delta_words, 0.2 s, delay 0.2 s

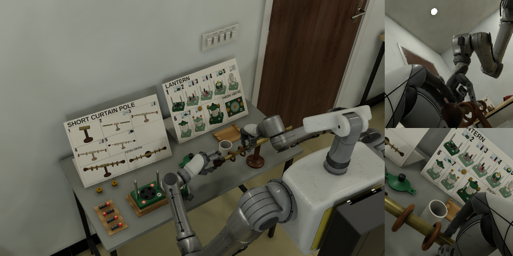R 254 1307 1277, 0 100 0, -53 0 85, 4, tips 16 36 134, 18 64 135, 7 49 67, -11 46 60. L 121 1308 1187, 73 44 53, -35 90 -27, 39, tips 14 -21 134, 26 -77 135, 6 -77 136, -11 -46 60. Base. Camera 1441, 1 68 73, 100 -1 0

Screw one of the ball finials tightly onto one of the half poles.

R up 1 away 1 tipaway 0 close 4t507532485i504470486m500500501r500500500 L left 2 down 1 away 3 tipnear 15 tipright 9 open 6t500501500i500495500m501495500r500503510 B500500500
